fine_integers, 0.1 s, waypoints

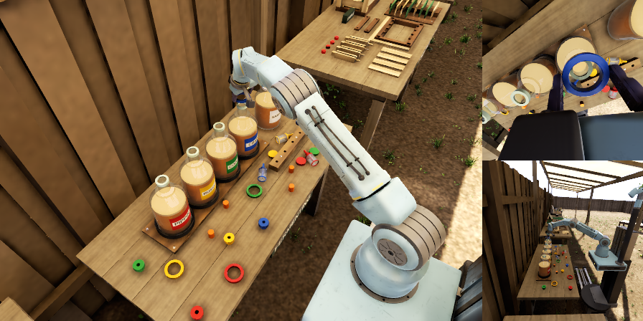R 737 -316 304, 32 -11 -94, -30 -95 1, 62. Base. Camera 146 491 1050, 39 -55 -74, -83 -56 -3
73744,-31633,30391,30028,-4541,5264,6238,0,0,0

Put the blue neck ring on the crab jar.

73819,-31518,28621,30102,-4463,5218,5292,-1,-1,0
